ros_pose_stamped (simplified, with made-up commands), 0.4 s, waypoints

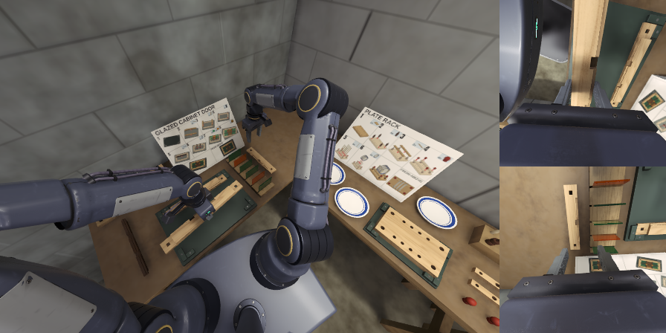R 561 -333 183, 0 0 -100, -26 97 0, 56. L 305 6 184, 1 -3 -100, 95 30 0, 40. Base. Camera 39 -35 768, 52 -27 -81, -46 -89 0
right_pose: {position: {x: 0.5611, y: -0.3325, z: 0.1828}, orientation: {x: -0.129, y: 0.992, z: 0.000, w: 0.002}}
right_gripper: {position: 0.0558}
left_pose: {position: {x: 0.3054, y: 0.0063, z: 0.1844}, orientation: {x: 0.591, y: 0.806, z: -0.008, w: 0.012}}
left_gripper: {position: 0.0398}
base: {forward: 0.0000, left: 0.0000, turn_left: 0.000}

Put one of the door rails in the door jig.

right_pose: {position: {x: 0.5610, y: -0.3324, z: 0.1829}, orientation: {x: -0.129, y: 0.992, z: 0.000, w: 0.002}}
left_pose: {position: {x: 0.3050, y: 0.0064, z: 0.1851}, orientation: {x: 0.591, y: 0.806, z: -0.007, w: 0.013}}
left_gripper: {position: 0.0314}
base: {forward: 0.0084, left: -0.0005, turn_left: -0.075}
